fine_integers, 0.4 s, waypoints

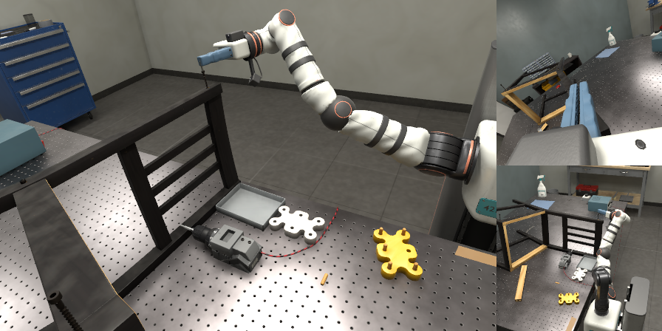R 247 -707 395, 89 -46 -5, -46 -87 -19, 3. Camera 876 -182 627, -68 -47 -56, -51 86 -10
24750,-70747,39514,20189,-7051,20201,317

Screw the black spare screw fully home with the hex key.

24712,-70777,41144,19334,-5429,21823,233
